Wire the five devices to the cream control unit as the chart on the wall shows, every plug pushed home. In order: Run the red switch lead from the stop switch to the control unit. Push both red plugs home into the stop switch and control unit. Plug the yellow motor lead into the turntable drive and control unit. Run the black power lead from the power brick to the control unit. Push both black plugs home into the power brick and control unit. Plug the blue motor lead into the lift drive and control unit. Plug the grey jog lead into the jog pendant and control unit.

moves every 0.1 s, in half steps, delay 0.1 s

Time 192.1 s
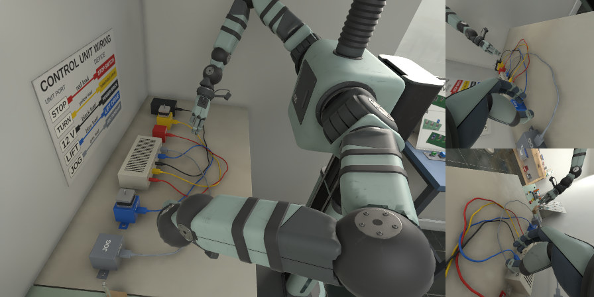C538 R492636453470595500494498400025t513521605i520559605m506558605r492534554e530532508 L487638345469595504493502400024t513479605i520441605m506442606r492466555e549560286

R541462524 L540462519498498506500
R521480513502500501500 L522480511
R507494504
R499500502
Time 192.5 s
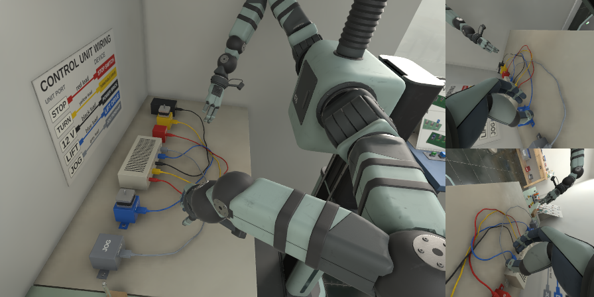C538 R501628458466594502495500400024t513521605i520558606m506558605r492533556e543526513 L495630349465594501495500400024t513479605i520442605m506442606r492466555e558563283

hold
hold
hold
L504498499
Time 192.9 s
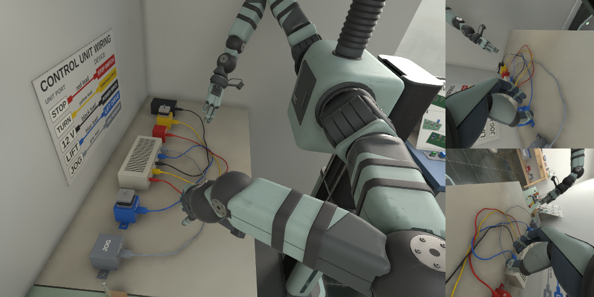C538 R500628458467594502495500400024t513521605i520558606m506558605r492533556e543526513 L495630349466594501495500400024t513479605i520442605m506442606r492466555e558563283

R503500499 L504498499
hold
hold
hold
